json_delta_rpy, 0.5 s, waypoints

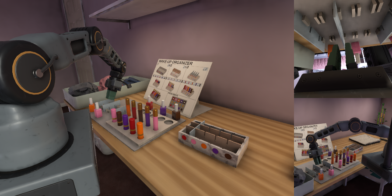R 297 511 82, -40 -14 -91, 34 -94 0, 14. Base. Camera 196 -352 358, 34 88 -33, 93 -38 -5

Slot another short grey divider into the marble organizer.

{"arm": {"position": {"x": 0.4, "y": -0.2, "z": -25.1}, "rotation": {"roll": 0.1, "pitch": 0.0, "yaw": 0.0}}}
